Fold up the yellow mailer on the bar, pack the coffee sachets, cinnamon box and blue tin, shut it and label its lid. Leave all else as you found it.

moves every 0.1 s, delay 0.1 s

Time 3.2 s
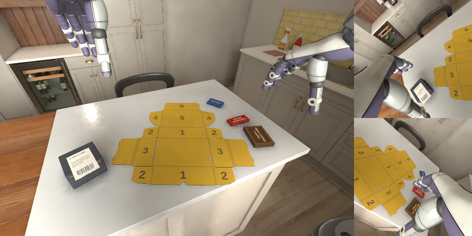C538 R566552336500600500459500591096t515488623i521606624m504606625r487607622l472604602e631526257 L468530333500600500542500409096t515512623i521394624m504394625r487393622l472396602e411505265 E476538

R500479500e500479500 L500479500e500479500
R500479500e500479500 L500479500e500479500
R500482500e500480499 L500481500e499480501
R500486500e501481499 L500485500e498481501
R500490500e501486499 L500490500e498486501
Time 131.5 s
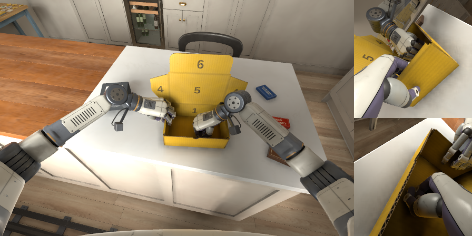C552 R529655344505600494400505506000t535566601i521542563m505540564r490538559l478538555e601615285 L492642357533592522406531515005t516460622i529441624m504440623r488440621l473437610e401604291 E500552

hold
L500499500508498504500t502478490i498516493m501507496r500504499l502502499
L501501498517495509500t501486495i500511496m501505498r500503499
Rt499490510 L501502497522493511500t499492497i500507497m500503498
L501504496524492511500t499494498i500505498m500502499r500502499
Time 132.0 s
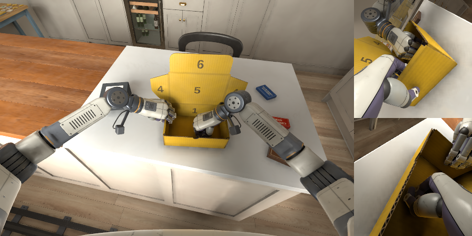C552 R529655344505600494400505506000t534566601i521542563m505540564r490538559l478538555e600615285 L492642356527591532404523516006t515461622i520440624m505440623r488440621l474438609e399603290 E500552

Rt499490511 L501508497524491511500t500495499i499504499m500501499l499499500
L501510497523491510500t500496499m500500499r500501500
L500514499515494507500i500506499m500501500
L500517500t501496499
L499518502i500505499m500501501
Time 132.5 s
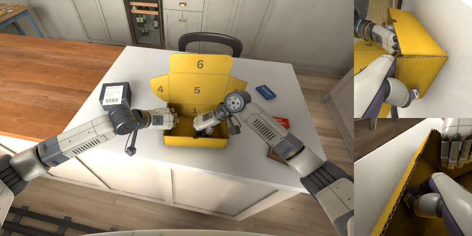C552 R529655344505600494400505506000t534566601i521542563m505540564r490538559l478538555e600615286 L492643356506574567400502507008t513462623i520439625m504439622r487440622l473437609e396607285 E500552

Rt500489510 L498518502t502496499
L498519502t504495499m500498502
L497520502t503494498i501502499
L497519502
Rt501489510
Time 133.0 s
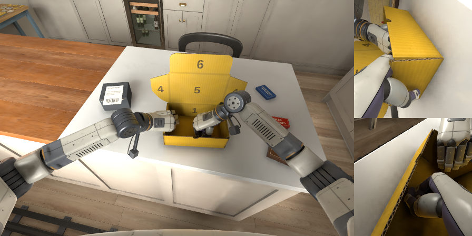C552 R529655345505600495400505506000t533566601i521542563m505540564r490538559l478538555e600615286 L493646356506574567400502506009t513464623i520442624m504438625r488441621l473437609e397608285 E500552

hold
hold
Rt501489510 L497511503t503494499
Rt502489510 L497505503
L497500503
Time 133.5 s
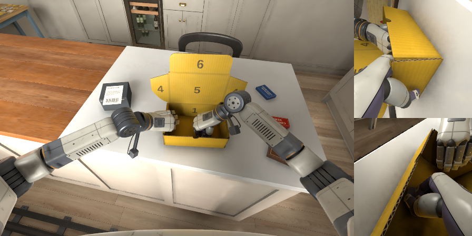C552 R529655344505600495400505506000t534566601i521542563m505540564r490538559l478538555e600615286 L493646356505576565400501506010t513464623i521442624m504438625r488441621l473437609e398608285 E500552

L498497503t501495499
L498496502t499499500i500501500
L499495502t498502500i500499500m500499500r500499500l500499500
L499493501t498505500i500498500m500497500r500497500l500497500
Rt500489510 L500491501498500500500t499501500i500501499m500499500r500501500l500499500
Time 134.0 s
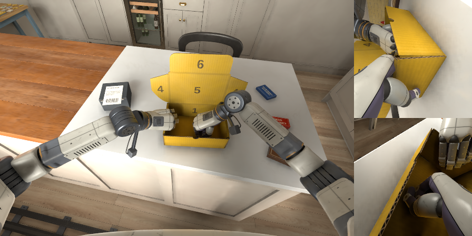C552 R529655344505600494400505506000t535566601i521542563m505540564r490538559l478538555e600615286 L492643356505574567400501507011t514464624i521439625m504437625r488439622l473437609e397607284 E500552

L499486500489500501500t500502500i500501499m500498500r500499500l500498500
L499480498479499503500t500507500i500496499m500494500r500493500l500494500
L499478497473499504500t501510500i500492500m500495500r500490499l500492500
Rt500489511 L500479496471500504500i499493500r500492500
L499480497471500504500t501507501i499493501m500497501r500495500l500495500
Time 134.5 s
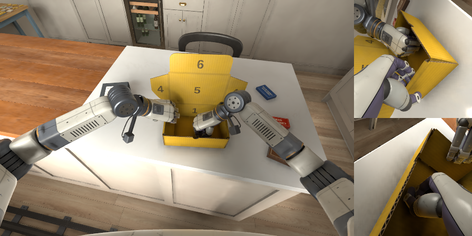C552 R529655344505600494400505506000t535566601i521542563m505540564r490538559l478538555e600615286 L491635353501590543400499506028t514473624i521429625m504431625r487431621l473429609e398600292 E500552

Rt499489511 L499482498471500504500t501506501i499493501m500495501r500496500l500495500
L499485499472500504500i500494500m500496500
L500488499473500504500t500504500i500497500m500496500r500497500l500497500
L500491500477500504500i501501500
L500493500482500503500t500502500
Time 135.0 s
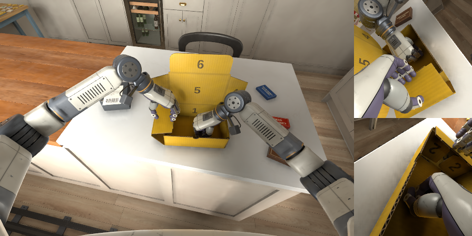C552 R529655344505600494400505506000t534566601i521542563m505540564r490538559l478538555e600615286 L491627349495600496400495507042t515480624i520421625m504425625r487425621l473423609e407592305 E500552

L500497501489500502500i500502500
Li500502500
hold
hold
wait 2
L500503502
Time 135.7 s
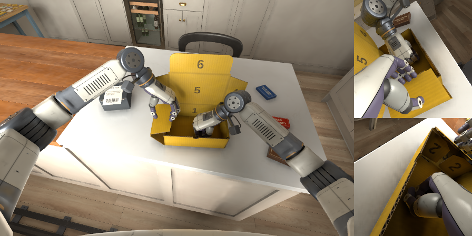C552 R529655344505600494400505506000t534566601i521542563m505540564r490538559l478538555e600615286 L491625349493598483400494508042t515482625i521425626m504425625r487425621l473423609e412591308 E500552

hold
hold
hold
L498500504502500496500t500503500i500497500m499497500r500497500l500497500
Rt499488511 L496499506504500492500t500506500i500495500m499494500r500494500l500494500
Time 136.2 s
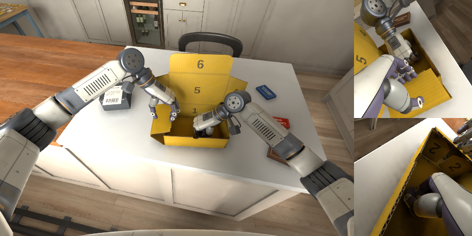C552 R529655344505600494400505506000t534566601i521542563m505540564r490538559l478538555e601615286 L491625349493598483400494508042t515482625i521425626m504425625r487425621l473423609e412591308 E500552

L495499507504500490500i500495500m500495500
L496499506504501489500t500505500i500496500m500496500r500495500l500496500
L496499506504501489500t500504500i500496500m500496500r500496500l500496500
Rt500489510 L496499506504500489500t500505500i500495500m500495500r500495500l500496500
L495499507504500489500t500505500i500495500m500495500r500495500l500496500
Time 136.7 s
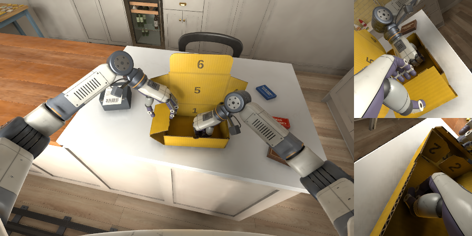C552 R529655344505600494400505506000t534565601i521542563m505540564r490538559l478538555e601615286 L489624351509599490401510509056t515489625i521418626m504418626r487417621l473415609e407594303 E500552

L495500506504500489500t500505500i500495500m500496500r500495500l500496500
L495499507505500489500t500504500i500496500m500496500r500496500
L496499506505500490500t501506500i500495500m500495500r500495500l500496498
L496499506504500490500i500496500m500495500r500496500l500495498
L496500506504501490500t500506500i500494500m500494500r500494500l500493497
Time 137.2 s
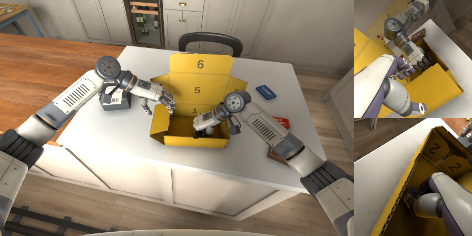C552 R529655344505600494400505506000t534565601i521542563m505540564r490538559l478538555e601615286 L487623353528596499405528511071t515496625i521410626m504410626r487410622l473411609e403599298 E500552

L496500507504501489500e495507491
L496500507504500489500t500506500i500494500m500495500r500494500l499493497
L496500506504500489500t500504500
L496501506504500489500t500505500i500495500m500495500r500495500l499493497
L496501506505501490500
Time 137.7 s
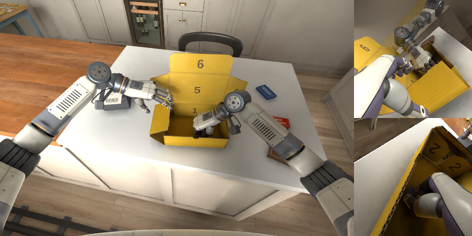C552 R529655344505600494400505506000t534565601i521542563m505540564r490538559l478538555e601615286 L486622356546589505412544514088t515505625i521401626m504403626r487401622l473404607e401603293 E500552

L496502507505501490500t500504499i500496499m500494500r500495500l500494497
L497503507504500489500
L498506506504500489500t500504499i500496499m500495500r500496500l500497498
L501515505504500491500
Rt500490510 L505522504503500493500
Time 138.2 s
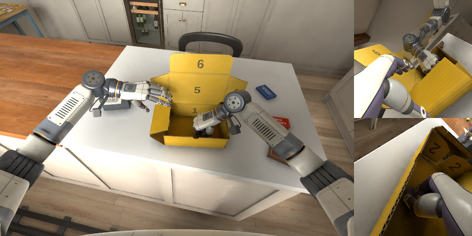C552 R529655344505600494400505506000t534565601i521542563m505540564r490538559l478538555e601615286 L484622358561578512421559519096t515510624i521397625m503395626r487395622l472397603e403609289 E500552

L512520503501500496500
L517512502t500499501i500503501r500502500l499499499
L515505501t500498501m501503500
L509503500500500501500t501500500i500505501m501505500r500505500l499500500
L505501500t500501500
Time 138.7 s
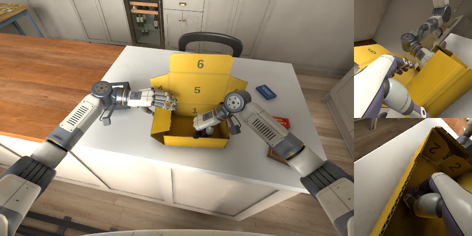C552 R529655344505600494400505506000t534565601i521542563m505540564r490538559l478538555e600615286 L490629359567573514426564521096t515511623i521396625m504394626r487395622l473400605e408614287 E500552

L504501501500500501500i500504500m500504500r500505500l500501500
L504501501500500501500m500504500
L505501501500500502500t500489503i499501501m500498500
L505501501t501474505i499508503m500501501l499497499
L505502501500499502500t501469504i499512503m500503501
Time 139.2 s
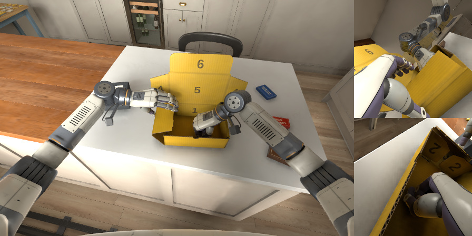C552 R529655344505600494400505506000t534565601i521542563m505540564r490538559l478538555e601615286 L492629358565575514424562521095t515511623i521401626m504400626r487401622l473405607e408614288 E500552

L506503500500498504500t502463500i500517502m500508500
L507505500500498508500t501471498i500513501m500507500e495493503
L507505500501498510500t501486498i500505500m500505500r500502500l500501501
Rt499490511 L507505500501498510500t501492497i500505498m500507499r500506500l500504502
L509506499501498510500t501500498i500501498r500506500l500505502
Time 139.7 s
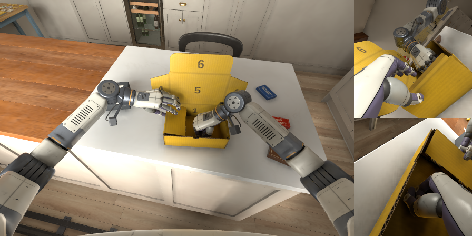C552 R530655344505600494400505506000t534565601i521542563m505540564r490538559l478538555e601615286 L494631358557581517418554519046t515475627i520420629m504407626r487402622l472402606e407612289 E500552

Rt499490510 L510507499500497510500t501509498i500497497m500505499r500509500l500507502
L510508499500497510500t501515499i501492498r500508500l500507502
L509507500500497510500t501508499i501498499m500506500r500510500l500509501
L506506500500498510500t500506499i500499500m500503500r500505500l500504501
L505506500501498510500i500503500m500504500r500504500l500504500
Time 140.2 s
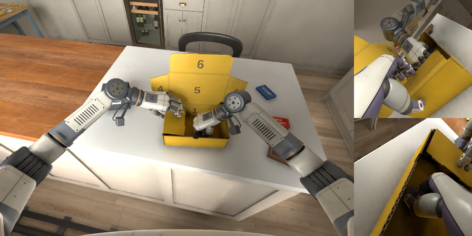C552 R529655344505600494400505506000t534565601i521542563m505540564r490538559l478538555e600615286 L497634357540589520409538516058t515489625i521417625m504415625r487415622l472413609e406608292 E500552

L502507500501498508500t501493500i500503500m500501500r500505500l500504500
Rt500490510 L500508501500498506500t501491500
L499508502500499505500t501490500i500503500m500501500r500504500l500504500
L499509501500499505500t501492500i500505500m500502500r500503500l500503500
L499509501500499505500t500492499i500507499m500503499r500503500l500503500
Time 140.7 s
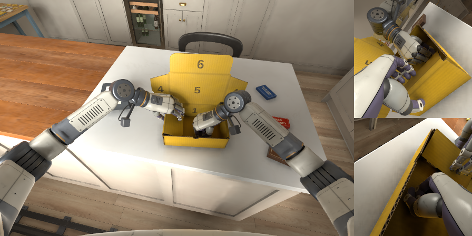C552 R529655344505600494400505506000t534565601i521542563m505540564r490538559l478538555e601615286 L497637356527594522404525513051t515485624i521420626m504418625r487422622l472420609e406606294 E500552

L499509501500499504500t500491499i500508499m500504500r500503500l500503500
L500509502500499504500t501490499i500507499m500505500r500504500l500504500
L500509502500499504500t501489499i500506499m500505500
L499507502500499504500t501488498i500507499m500505499r500504500l500504500
L499505502500499504500t501488498i500507499m500504499r500504500l500504500
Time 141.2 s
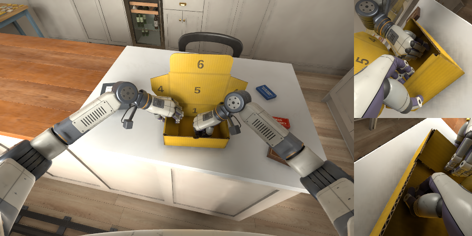C552 R529655344505600494400505506000t534565601i521542563m505540564r490538559l478538555e601615286 L496641356520595523402517511037t515478624i521428625m505425625r487427622l472425609e406606295 E500552

L499504502501499504500t502487497i500507499m500504499r500504500
L499503502501499504500t502487497i499507499m500504500r500503500l500503500
L498503502500499504500t502487497i499506499m500504500r500503500l500503500
L499504502500499504500t503487497i500506499m500504500l501503500
L499504502500499504500t503487497i500507499m500504500r500503500l501503500
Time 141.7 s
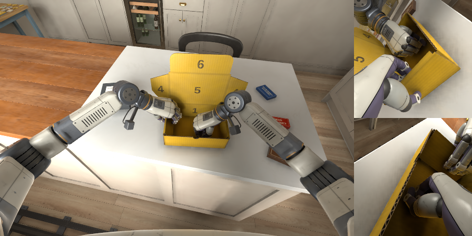C552 R529655344505600494400505506000t534565601i521542563m505540564r490538559l478538555e601615286 L494642357512596525401510509021t514469622i520436624m505431624r487433622l472430609e406604295 E500552

L499504501501499504500t502487496i500507498m500504499r500503500l500503500
L499504501501499504500t502486496i500507498m500504499r500503500l500503500
L499503502500499503500t503486496i500507498m500504499r500503500l500503500
L500502502500500502500t503487496i500507498
Lt503486496i499509498m500503500r500503500l500503500
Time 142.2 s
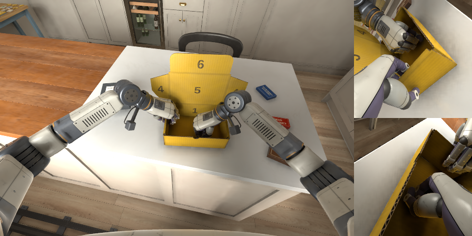C552 R530655344505600494400505506000t534565601i521542563m505540564r490538559l478538555e601615286 L493643357505596526400503507007t514461621i521441623m505438623r487437622l472435609e406603296 E500552

Lt503486495i499510497m500503500
Lt503484494i499512496m500504500r500503500l500503500
Rt500491510 L502503502t504482492i500514495m500505499r500503500
L502503502499500499500t504480492l500502500
L501503502499501496500t504478490i499515494m500505498r501505498l500502500
L499503502499502492500t504476489i498515494m500506498r501505498l500502500
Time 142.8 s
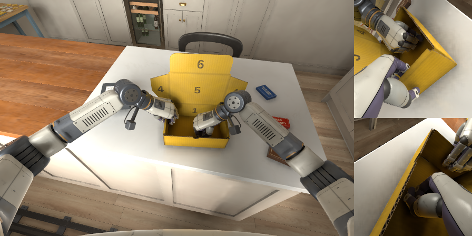C552 R529655344505600494400505506000t534566601i521542563m505540564r490538559l478538555e601615286 L492643357505596526400504507004t515461622i522443624m505442623r487441622l472440609e406603296 E500552

L499502502499503490500t504475489i499516494l500502500
L499501502499503489500t505474488i500517493m500507497
Rt500490510 L499500503499503489500t505473487l501503499
L499499502499503488500
L499498502499503489500t505472486i498518492m500508496r500505498l501504499e497505493
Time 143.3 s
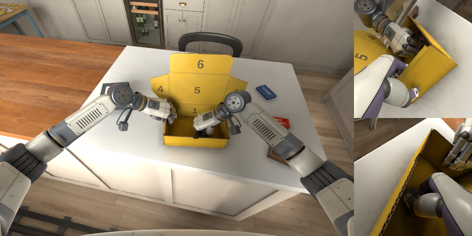C552 R529655344505600494400505506000t535566601i521542563m505540564r490538559l478538555e601615286 L492643357523594524403520512004t515461622i522443625m504442624r488442622l472440610e404606292 E500552

Rt499490510 L499497502499502490500t505471485i498519491
L500497502500501493500
Lt506469484i500520491r501506498
Lt506468483i500521490m501509495l501506498
hold
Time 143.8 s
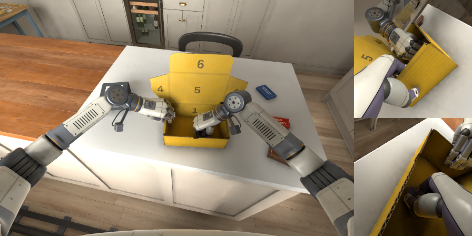C552 R529655344505600494400505506000t534566601i521542563m505540564r490538559l478538555e601615285 L492642356533592522406530516004t514461622i519443625m504442624r488442622l472439610e403608290 E500552

Rt499489510 Lt506467482r500507497
L500499500504498501500t504473487i497515494m500507496r500505498l500504499
L500500498512496506500t502480491i496510495m500505497r500504498
L501502497519494510500t501486495i497507497m500504498
L501503496523493511500t500490497i499506498m500503498l501504499
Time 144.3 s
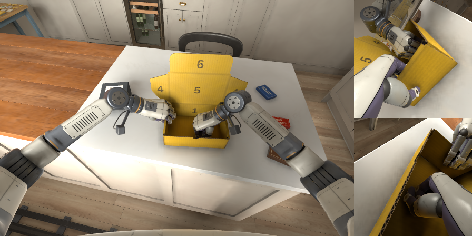C552 R529655344505600494400505506000t535566601i521542563m505540564r490538559l478538555e601615285 L492642356527591533404523516004t516461622i521442625m504442624r487442622l472439610e402607289 E500552

L502506496524492511500t500493498i500504498r501503499
Rt499489510 L502509496524491510500t500494498i500506498m500502498
L501512497519493508500t500495498i500505498m500502499r500502499l501501500
L500516499510496504500t500496499i500504499m500501500
L499518501t502495499i500503499
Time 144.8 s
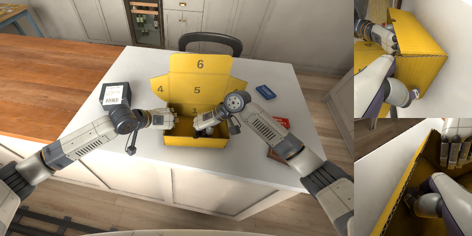C552 R529655344505600494400505506000t534565601i521542563m505540564r490538559l478538555e600615286 L493643356507574566400502508006t514463623i521443624m504442623r487443622l473442609e399611283 E500552

L499518502r500501500
L498519502i500502500r500499500l499500500
L498520502t502493498m500499501r500501500
L497520502
L497519502r500501500l500501500
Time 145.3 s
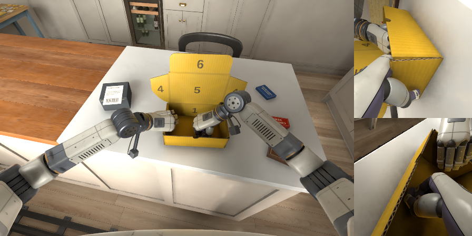C552 R529655344505600495400505506000t533565601i521542563m505540564r490538559l478538555e600615286 L493646356506575566400502507007t513465624i521444625m504442624r487443621l472442609e400613282 E500552

Rt501489510 L497516502
L497511503i500501499
L497505503
Rt501489510 L498499502
Li500503499l500501500
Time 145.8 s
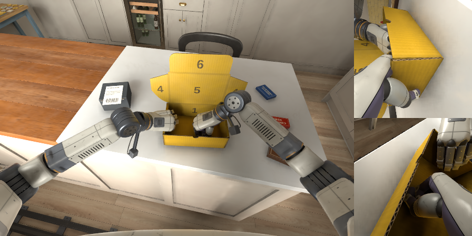C552 R529655344505600494400505506000t534566601i521542563m505540564r490538559l478538555e600615286 L492645356505575566400501507007t514464624i521443624m504442624r487443622l472443609e399612282 E500552

L498505502r501502499
L499510502t500494498
L499514502
L498517502r500501500
L498519502t502493498i499502500
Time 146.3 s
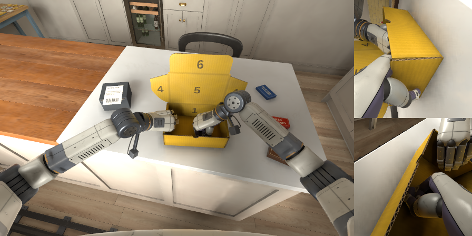C552 R529655344505600495400505506000t534566601i521542563m505540564r490538559l478538555e600615286 L493646356506574567400502507007t514464623i521444624m504441624r488443621l472443609e400613282 E500552

L498519502
hold
L497516503
Rt502489510 L497510503
L497505503
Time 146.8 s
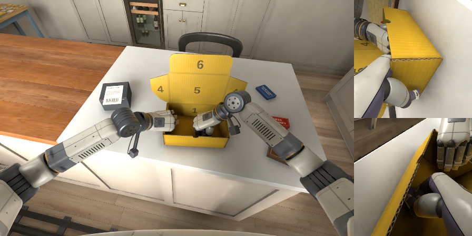C552 R529655344505600495400505507000t534566601i521542563m505540564r490538559l478538555e600615286 L493646356506576565400502506007t513464623i520444625m504441624r488443622l472443609e400612282 E500552

L498499503
Rt501489511 L498497502
Rt501489511 Lt501493498i500503499r500502499
hold
Rt500489511 Lt499494498m500501500
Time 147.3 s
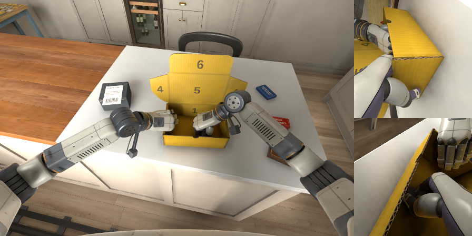C552 R529655344505600494400505506000t535566600i521542563m505540564r490538559l478538555e600615285 L492645355505575566400501507007t516463623i521442625m504441624r487442622l473443610e399612281 E500552

L499500502501500500500i500504498l500502499
hold
Lt498494499
Li500504499l500501500
Rt500489512 Lt498494498
Rt499489512 L498501502t498495498i500503499r500502499
Lt500499500i500501500r500501500l500501500
Rt499488511 L499500502t500501500i500499500m500499500r500499500l500499500
L499498502t500503500i500497500m500497500r500497500l500497500
